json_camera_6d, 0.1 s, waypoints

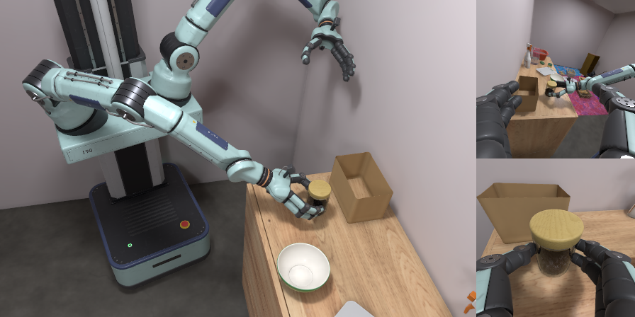R 245 134 1319, 87 40 29, -8 70 -71, 62, tips 0 -45 176, 15 39 178, -15 40 178. L 300 -308 1380, -9 84 -53, -94 -25 -23, 135, tips 0 80 177, 15 -78 178, -15 -78 178. Camera 1103, 2 -70 -71
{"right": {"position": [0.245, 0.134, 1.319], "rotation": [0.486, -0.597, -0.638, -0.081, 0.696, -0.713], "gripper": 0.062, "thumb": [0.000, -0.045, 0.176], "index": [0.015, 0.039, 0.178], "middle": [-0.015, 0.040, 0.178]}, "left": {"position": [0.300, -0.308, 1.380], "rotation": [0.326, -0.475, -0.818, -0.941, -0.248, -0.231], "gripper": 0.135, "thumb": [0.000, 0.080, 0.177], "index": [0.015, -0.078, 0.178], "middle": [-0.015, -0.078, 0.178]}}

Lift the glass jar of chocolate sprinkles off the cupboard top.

{"right": {"position": [0.239, 0.113, 1.298], "rotation": [0.481, -0.588, -0.651, -0.086, 0.707, -0.702], "gripper": 0.048, "thumb": [0.000, -0.020, 0.171], "index": [0.015, 0.020, 0.174], "middle": [-0.015, 0.020, 0.174]}, "left": {"position": [0.286, -0.278, 1.355], "rotation": [0.210, -0.397, -0.893, -0.967, -0.218, -0.130], "gripper": 0.120, "thumb": [0.000, 0.073, 0.177], "index": [0.015, -0.068, 0.178], "middle": [-0.015, -0.068, 0.178]}}
